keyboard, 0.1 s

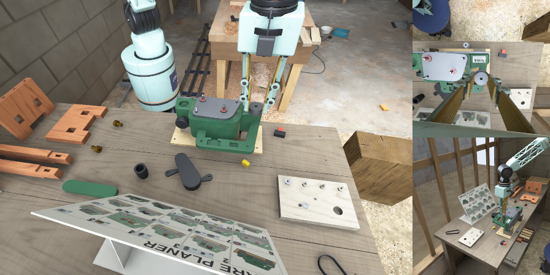R 131 378 436, 2 100 -2, 96 -3 -30, 38. Camera 582, -3 77 64, 100 4 0

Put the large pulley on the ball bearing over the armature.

> a22 r11 w7 e1 x9
